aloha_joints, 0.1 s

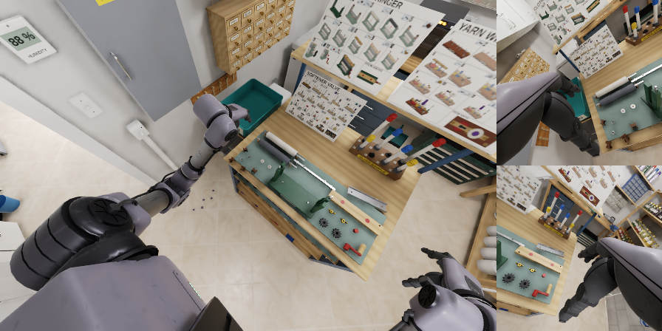R joints 13 21 126 13 -99 17, 489 -355 431, 4 -2 -100, 99 -14 5, 96, tips 15 -12 123, 26 105 124, 5 106 125, -16 106 122, -40 102 103. L joints 13 21 126 13 -99 17, 488 357 431, 4 3 -100, -99 -14 -4, 96, tips 15 12 123, 26 -105 124, 5 -106 125, -16 -106 122, -40 -102 103. Torso joints 789. Base. Head 43 65. Camera 204 42 980, 31 29 -91, 69 -73 0
[0.225, 0.372, 2.202, 0.232, -1.731, 0.295, 1.00, 0.015, 0.012, 0.123, 0.026, -0.105, 0.124, 0.005, -0.106, 0.125, -0.016, -0.106, 0.122, -0.040, -0.102, 0.103, 0.227, 0.370, 2.200, 0.236, -1.726, 0.298, 1.00, 0.015, -0.012, 0.123, 0.026, 0.105, 0.124, 0.005, 0.106, 0.125, -0.016, 0.106, 0.122, -0.040, 0.102, 0.103, 0.789, 0.000, 0.000, 0.000, 0.756, 1.134]

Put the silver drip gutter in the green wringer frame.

[0.224, 0.370, 2.203, 0.230, -1.732, 0.294, 1.00, 0.015, 0.012, 0.123, 0.026, -0.105, 0.124, 0.005, -0.106, 0.125, -0.016, -0.106, 0.122, -0.040, -0.102, 0.103, 0.226, 0.373, 2.200, 0.238, -1.726, 0.300, 1.00, 0.015, -0.012, 0.123, 0.026, 0.105, 0.124, 0.005, 0.106, 0.125, -0.016, 0.106, 0.122, -0.040, 0.102, 0.103, 0.789, 0.004, 0.021, 0.000, 0.756, 1.134]
